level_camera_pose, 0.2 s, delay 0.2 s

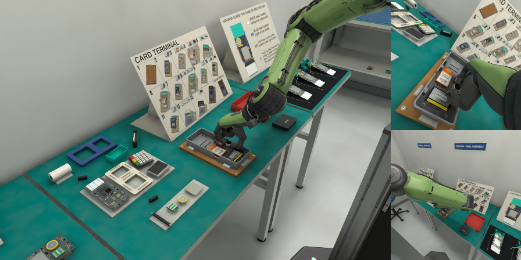R 107 594 770, 0 100 0, -78 0 63, 7, tips 17 31 107, 18 61 108, 7 45 64, -10 42 57. Base. Camera 1443, 0 57 82, 100 0 0
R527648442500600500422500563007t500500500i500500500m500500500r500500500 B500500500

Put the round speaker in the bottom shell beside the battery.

R527649442500600500422500563000t500502499i501495497
